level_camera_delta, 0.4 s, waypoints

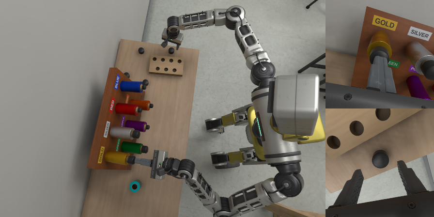R 50 1157 657, 0 100 0, -93 0 36, 60. L -107 941 -2, -94 31 15, 14 -5 99, 0. Base. Camera 1228, 0 97 23, 100 0 0

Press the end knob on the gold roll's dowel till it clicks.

R499544500500500500500 L480507503500500500500 B499500500
